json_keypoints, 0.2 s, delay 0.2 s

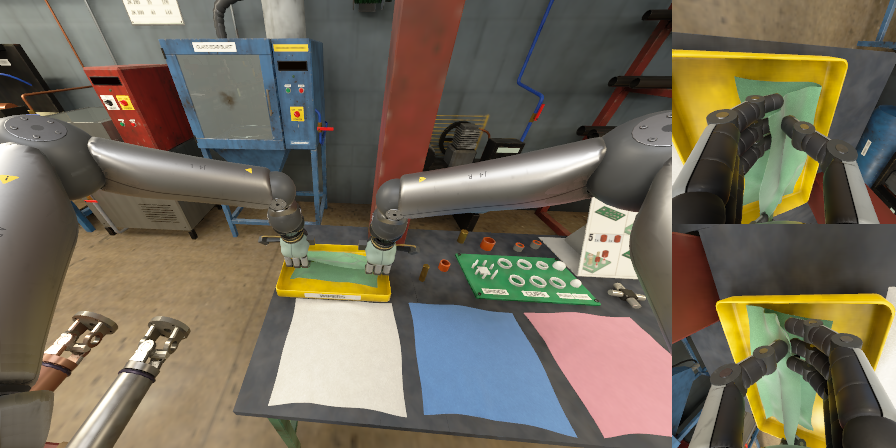R 616 -63 54, 35 1 -94, -94 -3 -35, 0, tips 0 -5 142, 23 10 147, 0 12 147, -23 9 146. L 621 164 54, 36 1 -93, 93 3 36, 0, tips 0 6 143, 23 -10 147, 0 -10 144, -23 -10 147. Base. Head 6 37. Camera 142 9 560, 79 8 -61, 10 -100 0
{"right": {"points": [574.3, -64.5, 166.4, 625.6, -62.9, 57.5, 606.8, -63.4, 50.5], "thumb": [0.0, -5.0, 142.2], "index": [23.0, 10.1, 146.7], "middle": [0.0, 11.7, 146.6], "ring": [-23.0, 8.6, 146.3]}, "left": {"points": [578.1, 162.9, 165.9, 630.7, 164.6, 57.6, 612.1, 164.0, 50.4], "thumb": [0.0, 5.6, 142.8], "index": [23.0, -9.8, 147.0], "middle": [0.0, -9.9, 144.3], "ring": [-23.0, -9.8, 146.5]}, "base": [0.0, 0.0, 0.000], "head": [0.098, 0.650]}

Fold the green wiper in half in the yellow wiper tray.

{"right": {"points": [556.7, -66.5, 149.3, 610.1, -64.4, 41.4, 591.6, -65.0, 34.1], "thumb": [0.0, -0.8, 140.2], "index": [23.0, 9.9, 146.7], "middle": [0.0, 2.9, 142.9], "ring": [-23.0, 9.7, 146.7]}, "left": {"points": [563.5, 163.2, 150.1, 617.6, 165.0, 42.5, 599.0, 164.4, 35.0], "thumb": [0.0, 1.9, 141.0], "index": [23.0, -10.5, 146.9], "middle": [0.0, -2.9, 141.4], "ring": [-23.0, -9.5, 146.4]}, "base": [0.0, 0.1, 0.000]}
